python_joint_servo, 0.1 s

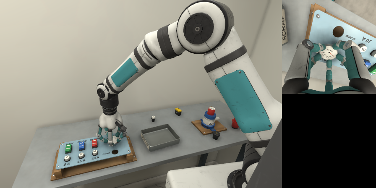R joints -46 31 102 0 48 -21, 434 384 68, 0 -1 -100, 39 92 -1, 43, tips 0 -28 144, 28 -9 145, 17 24 145, -18 26 145, -30 -11 146. Torso joints 665. Base. Camera -136 349 590, 88 -15 -46, -15 -99 2
arm.servo_j([-0.799, 0.536, 1.781, -0.003, 0.831, -0.367])
arm.gripper.move(0.043)
arm.move_thumb(0.000, -0.028, 0.144)
arm.move_index(0.028, -0.009, 0.145)
arm.move_middle(0.017, 0.024, 0.145)
arm.move_ring(-0.018, 0.026, 0.145)
arm.move_little(-0.030, -0.011, 0.146)
torso.move(0.665)
base.move(0.000, 0.000, 0.000)

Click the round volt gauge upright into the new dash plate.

arm.servo_j([-0.800, 0.558, 1.786, 0.001, 0.802, -0.369])
arm.gripper.move(0.029)
arm.move_thumb(0.000, 0.003, 0.124)
arm.move_index(-0.015, 0.005, 0.110)
arm.move_middle(-0.009, -0.014, 0.109)
arm.move_ring(0.009, -0.013, 0.110)
arm.move_little(0.014, 0.005, 0.110)
torso.move(0.664)
